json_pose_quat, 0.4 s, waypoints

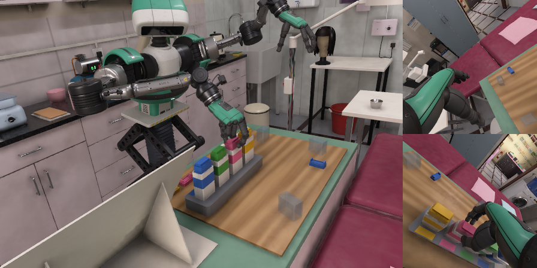R 547 -216 146, 0 -1 -100, 100 1 0, 34, tips 15 22 125, 24 70 125, 7 71 126, -10 42 57, -22 41 52. L 584 168 365, 1 -1 -100, -100 0 -1, 96, tips 15 12 123, 21 -106 124, 4 -106 125, -13 -107 122, -28 -104 102. Base. Camera 997 -918 546, -58 71 -40, 79 60 -9
{"right": {"position": [0.547, -0.216, 0.146], "rotation": [0.005, 0.704, 0.710, -0.004], "gripper": 0.034, "thumb": [0.015, 0.022, 0.125], "index": [0.024, 0.070, 0.125], "middle": [0.007, 0.071, 0.126], "ring": [-0.010, 0.042, 0.057], "little": [-0.022, 0.041, 0.052]}, "left": {"position": [0.584, 0.168, 0.365], "rotation": [0.000, 0.707, -0.707, 0.004], "gripper": 0.096, "thumb": [0.015, 0.012, 0.123], "index": [0.021, -0.106, 0.124], "middle": [0.004, -0.106, 0.125], "ring": [-0.013, -0.107, 0.122], "little": [-0.028, -0.104, 0.102]}, "base": [0.000, 0.000, 0.000]}

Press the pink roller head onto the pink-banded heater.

{"right": {"position": [0.546, -0.217, 0.159], "gripper": 0.039, "thumb": [0.015, 0.020, 0.125], "index": [0.024, 0.074, 0.125], "middle": [0.006, 0.074, 0.125], "ring": [-0.010, 0.041, 0.065], "little": [-0.021, 0.039, 0.059]}}
